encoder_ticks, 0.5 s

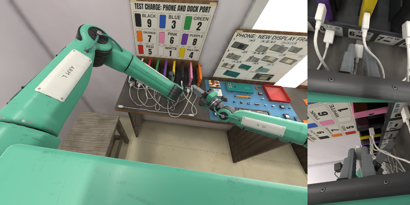R joints 60 55 -97 105 -88 -28 -117, 629 -151 117, 72 70 0, 0 0 -100, 11. L joints 93 3 -130 89 -140 59 -63, 672 -33 34, 70 0 -71, 0 -100 0, 15. Torso joints 648. Base. Camera 129 8 629, 58 8 -81, 14 -99 0
2731,2671,943,3245,1051,1729,719,11,3110,2077,573,3063,458,2721,1330,15,648,0,0,2048

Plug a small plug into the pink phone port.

2731,2672,943,3245,1052,1730,721,0,3107,2078,570,3055,455,2710,1323,0,648,0,0,2048
